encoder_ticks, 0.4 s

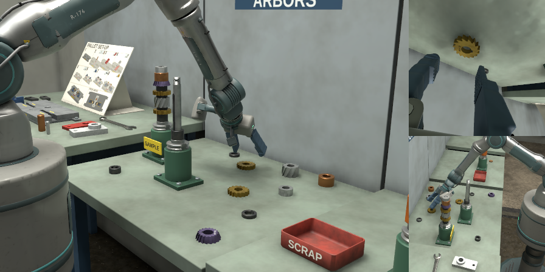R joints -7 56 92 92 24 -117, 730 183 61, 44 47 -77, -65 76 9, 71. Torso joints 193. Base. Camera -21 -1020 473, 45 85 -26, 88 -47 0
1974,2689,3091,3093,2325,719,71,193,0,0,2048

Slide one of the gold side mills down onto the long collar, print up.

1972,2735,3070,3147,2326,661,71,193,0,0,2048
